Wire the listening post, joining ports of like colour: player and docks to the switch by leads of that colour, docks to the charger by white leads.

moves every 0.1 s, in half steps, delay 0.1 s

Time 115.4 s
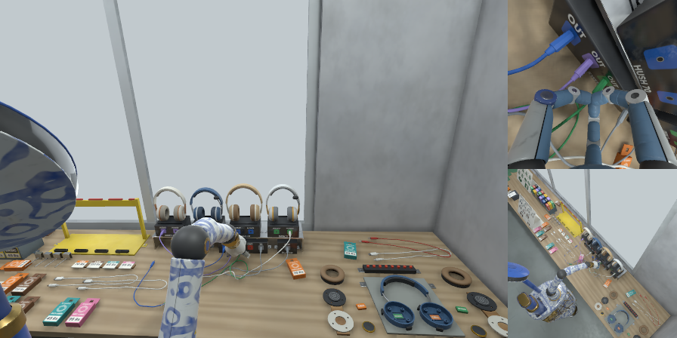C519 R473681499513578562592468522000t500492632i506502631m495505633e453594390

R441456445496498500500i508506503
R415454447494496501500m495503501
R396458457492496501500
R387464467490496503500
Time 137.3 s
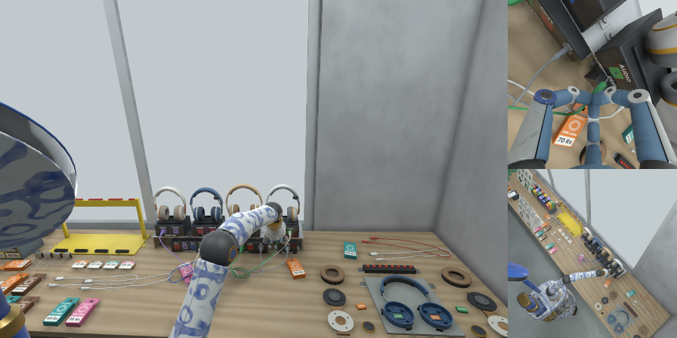C519 R514664496508583555591471529001t500490633i507504630m494506634e470600392

R497490516518500498500
R499494514514500501500
R503502510
R505508508502500500500
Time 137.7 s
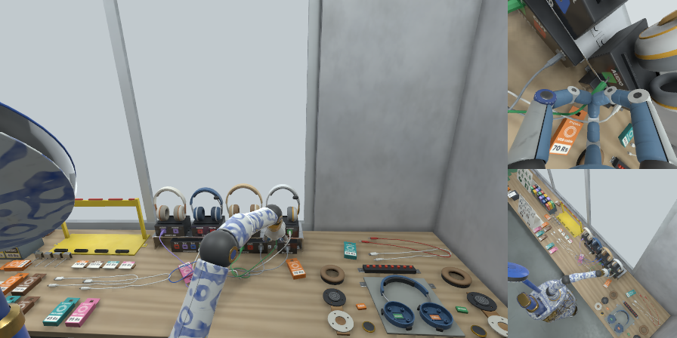C519 R514662499509578562591469527001t500490633i507504630m494506634e471599390

R504508506
R501502506
R499498508t500505497i498499499m507494494
Rt500506496i497499498m508493493
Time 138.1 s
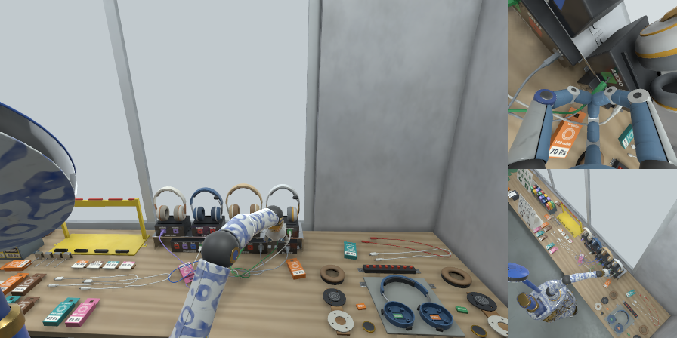C519 R514663500509578562591468527002t500490633i507504630m493506635e472600391

Rm509493492
R501500506
hold
hold
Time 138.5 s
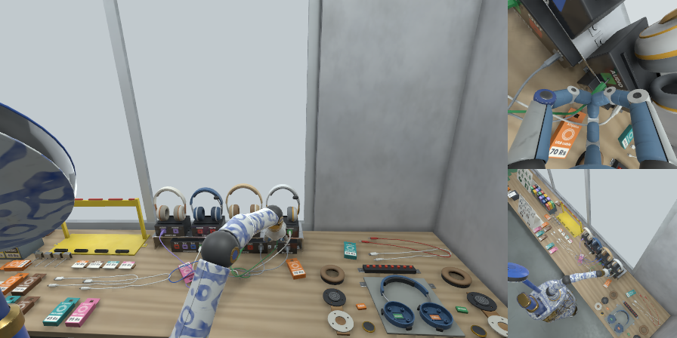C519 R514663500509578562591468527002t500490633i506503630m493506635e472600392

R500498500
R500500496
hold
R502504500i498500499m507494494
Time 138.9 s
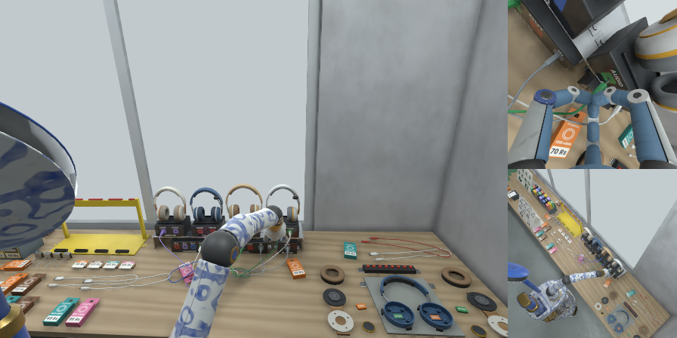C519 R514663500509578562591468527001t500491633i507503630m493506634e471599391

R502502504t500505497i499500500m506494495
R501500506
R501498508m507494494
R501500508i498500499
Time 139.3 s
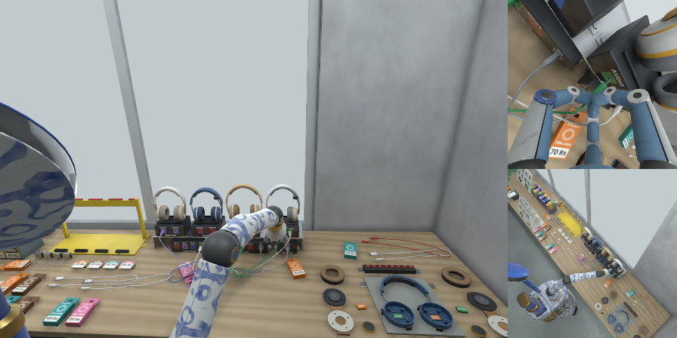C519 R514664500509578562591468527001t500490633i507503630m493506635e472600391

R501500508t500506496i497499499m509494493
hold
hold
hold
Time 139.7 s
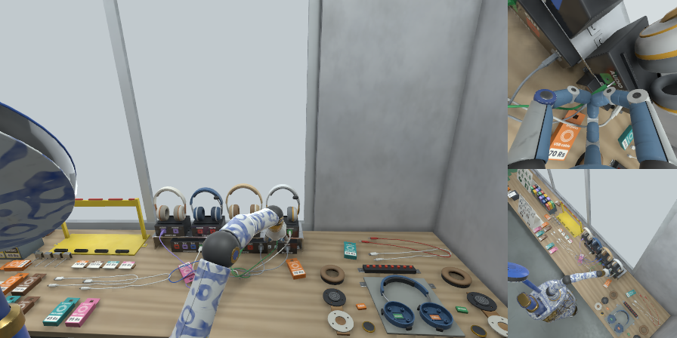C519 R515664501509578562591468527001t500490634i506503629m492505635e472600392

R500498496
R499498490
R499498486i499500500m508494493
R499500486t500505497i499500500m507494494
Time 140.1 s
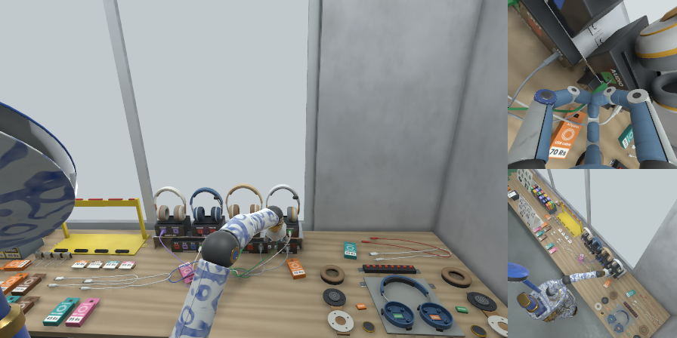C519 R514663500509578562591468527001t500490634i506503630m493506635e472600391

R499500484
R499500486
R499498490
hold
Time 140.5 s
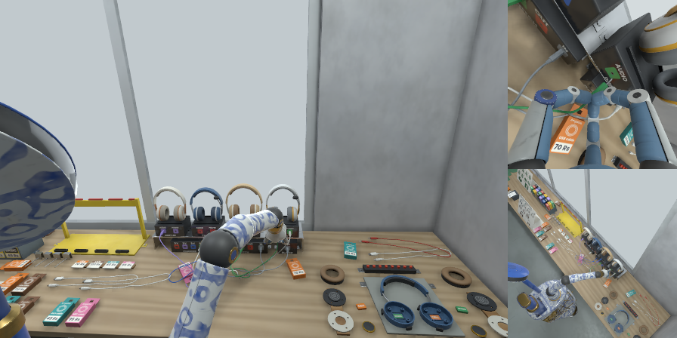C519 R514663497509578562591468527001t500490634i507503630m493506635e471598389

hold
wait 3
R499496506494498501500
R497494512488496501500
R495492516484494501500
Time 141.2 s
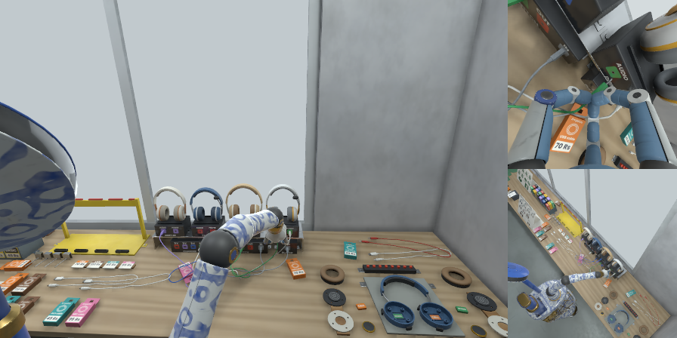C519 R514663497508579561591469528001t500490634i507503630m493506635e471598389

R497492512486494501500
R499498508
R502504506
R504506506500500500500
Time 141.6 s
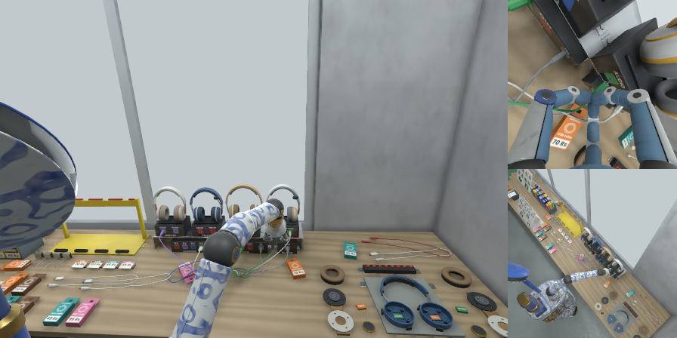C519 R514662499506584554590472533001t500490634i507503630m493506635e472602395

R506508505
R504508504
R504506506t500506496i498500499
R503502508i497499499m508493493
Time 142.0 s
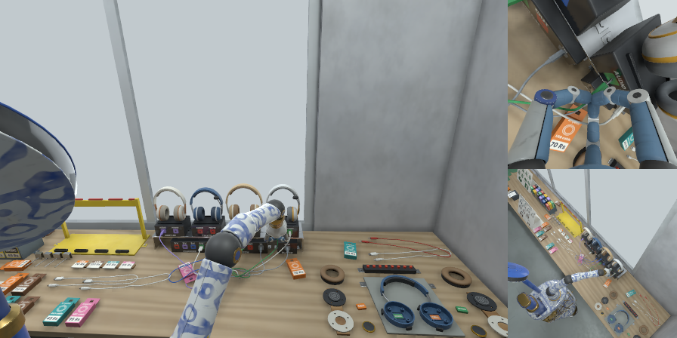C519 R515664500506584554590473534001t500490634i507503630m493506635e473604396

R499498508t500507495m509493492
hold
R499498506
hold
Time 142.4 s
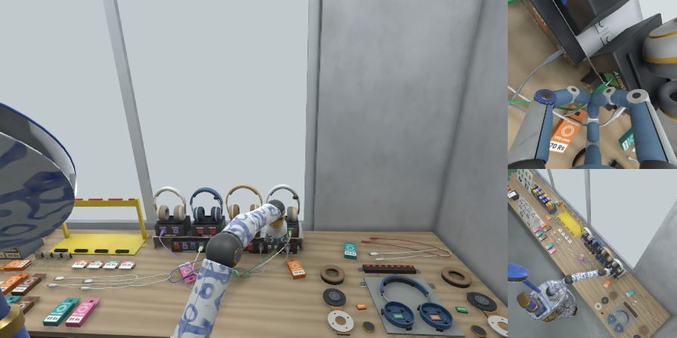C519 R515664500505584554590473534001t500490634i506503630m492506635e473604396

hold
R498498500
R499498494
R499498488
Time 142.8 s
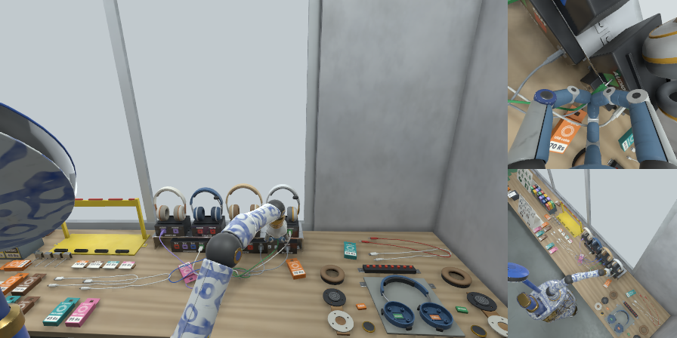C519 R515664501505584554590472534001t500490634i506503630m492506635e473604396

R499500486t500506496i498500499m508493493
R499498486t500505497i499500500m507494494
R499500486
R499498490
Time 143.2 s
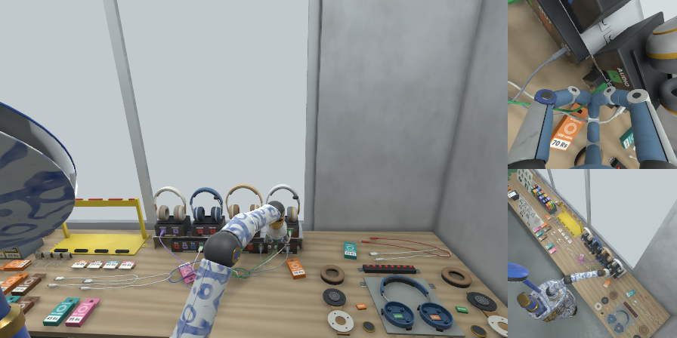C519 R514664498506584554590472533001t500491634i506503630m493506635e472602394

hold
R502500500
hold
hold
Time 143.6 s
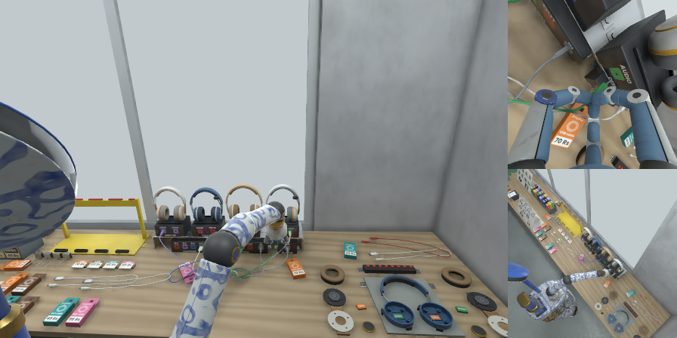C519 R514664497506584554590472534001t500491634i507503630m493506635e472601393

hold
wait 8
R495492508
R489484515
R493490515
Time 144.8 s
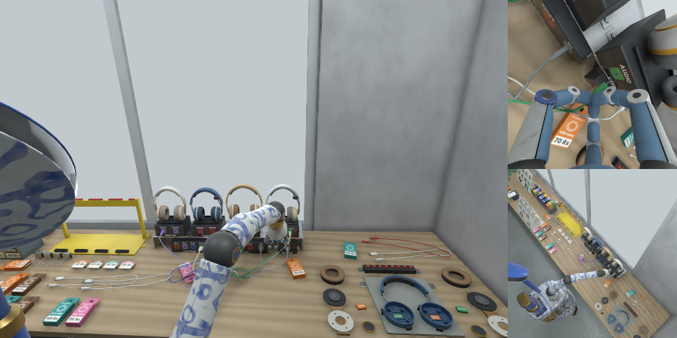C519 R514664497506584554590472533001t500491634i507503630m493506635e472602393

R501498508502502500500
R504504504
R502504502
R500502504
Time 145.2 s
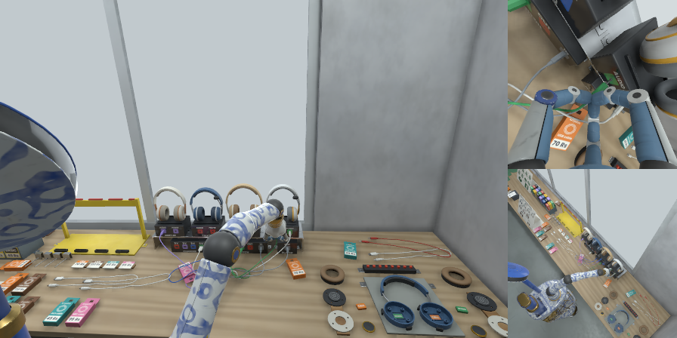C519 R514663499506584555590472532001t500491634i507503630m493506635e472602395

R501498506
hold
R500498504t500506496i498500499m508493493
Ri497499499m509493493
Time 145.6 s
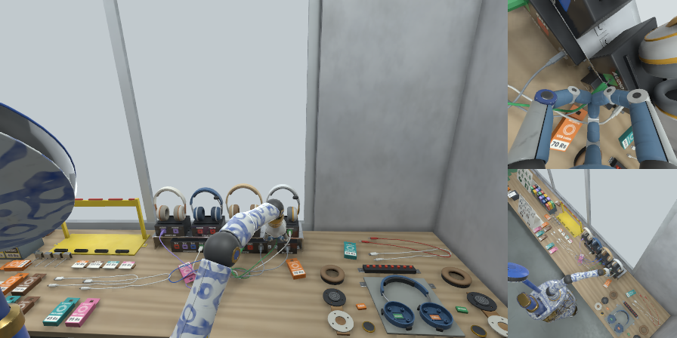C519 R514663500506584555590472532001t500490634i507503630m493506635e472603395

Rt500507495i497499498m509492492
hold
R500500498
R499500492i497499498
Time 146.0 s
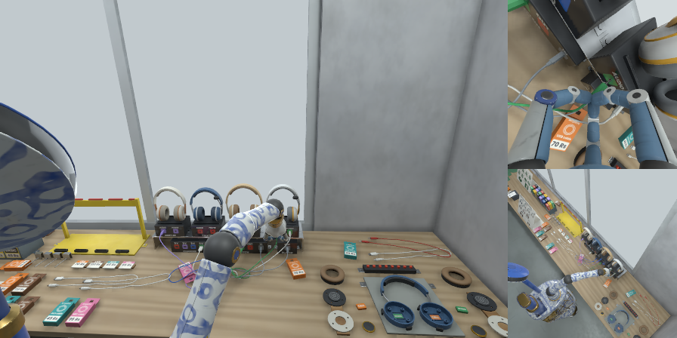C519 R514663500506584555590472532001t500491634i506503630m493506635e472603395

R499500486
R499498484t500505496i499500499m507494494
R499498486
R499500486i498500500
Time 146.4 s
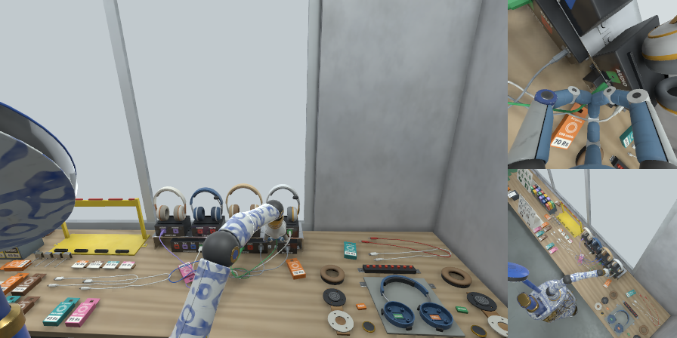C519 R514663498506583555590472532001t500491634i507503630m493506635e471601393

Rt500505497m507493494
hold
hold
hold
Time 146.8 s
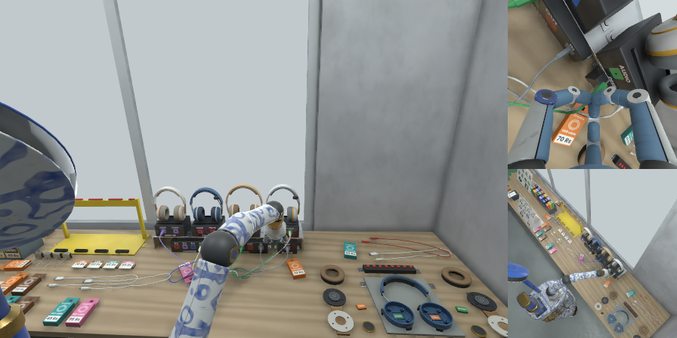C519 R513663496506583555590472532001t500491634i507503630m494506635e471600392

hold
hold
hold
hold
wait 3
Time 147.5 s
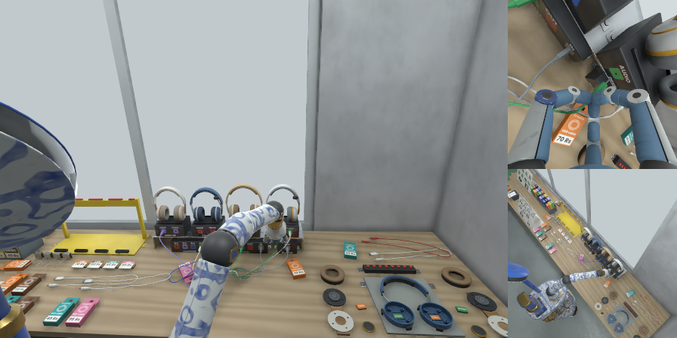C519 R513663496506583555590472532001t500491634i507503631m494506635e471600392

R499496510504502500500
R500496520508502499500
R502500520506502499500
R505506512
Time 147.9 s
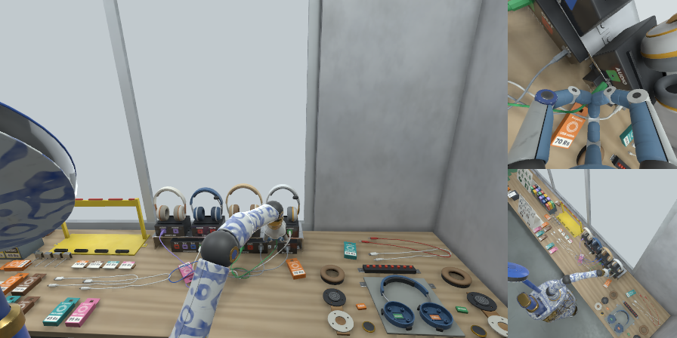C519 R513662499507582557591471531001t500491634i507503631m494506635e471601393

R506510505
R506510505
R506508505
R506508505
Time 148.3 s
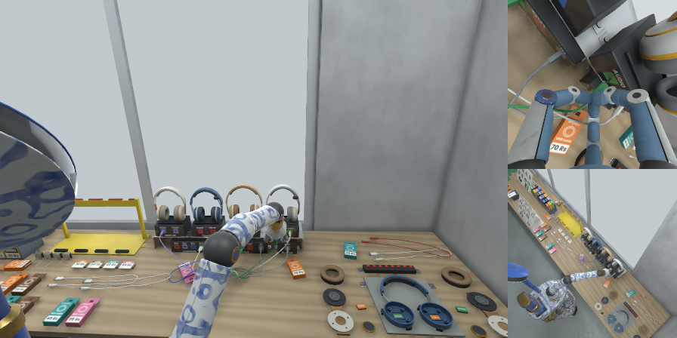C519 R515664500507581558591471530001t500491634i507503631m494506635e472602394

R502504506
R501500508
R499498506t500506496i497499499m508492493
Ri497499498m509492492
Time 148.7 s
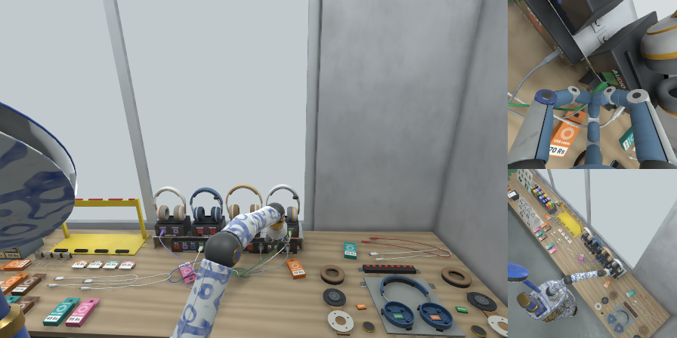C519 R515665501507582558591471530001t500491634i507503630m493506635e473603395

Rt500507495
hold
R498498504t500509494i495498496m512491490
R497494506t500513490i489494491m518487483
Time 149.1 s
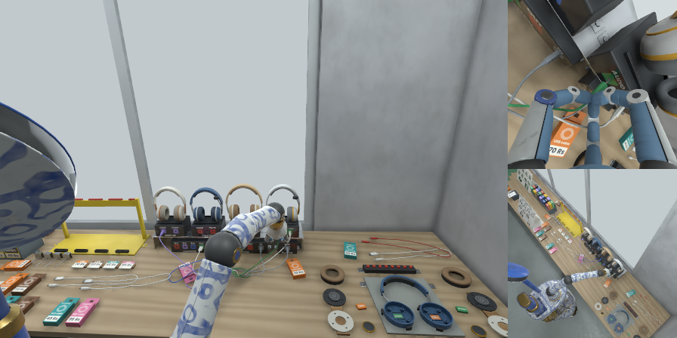C519 R515665501507582557591471530001t500491634i506503630m493506635e473603395

R493488509t500518486i483491485m523484475
R493490513
R497498514t500518486i483492484
R497502516i483491484m523484475
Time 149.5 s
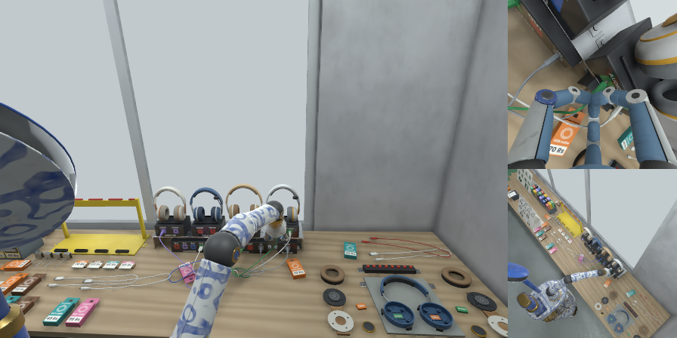C519 R514663502507582557591471530000t500491633i506502630m494506635e472603395

R498500518
R498500520
R498502522
R498504518
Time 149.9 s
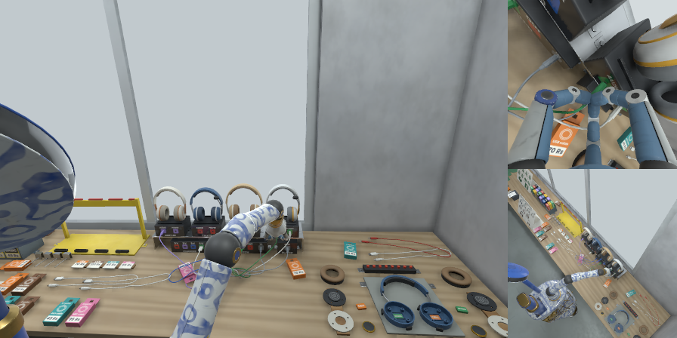C519 R514663503507582557591471530000t500491633i506502630m494506635e472605397

hold
R499502512
R499500506
R498500502
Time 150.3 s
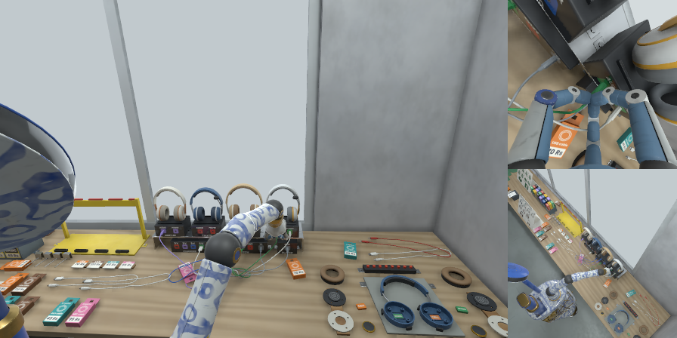C519 R514663503507582557591471530000t500491633i506502630m494506635e472605397

R498500498
R498500498
hold
hold
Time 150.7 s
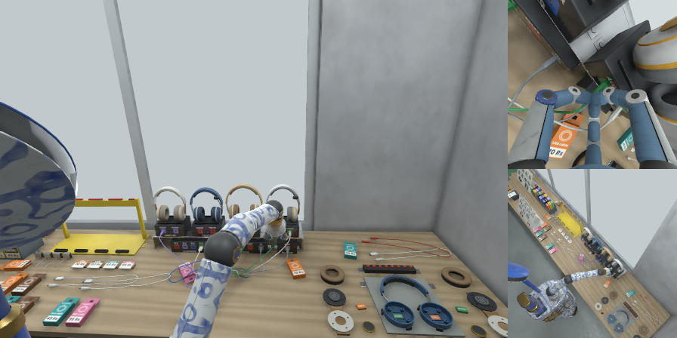C519 R514663503507581558591471530000t500492634i506502630m494507635e472604396

hold
Rt500518485
hold
hold
hold
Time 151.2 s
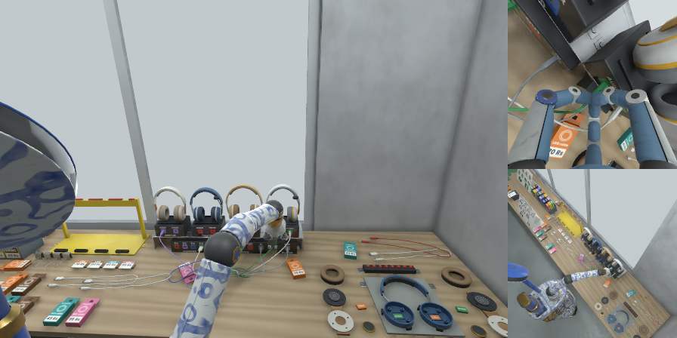C519 R514663503507581558591471530000t500492633i506503631m494507635e472604396

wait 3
Rm523483474
hold
R500500500
hold
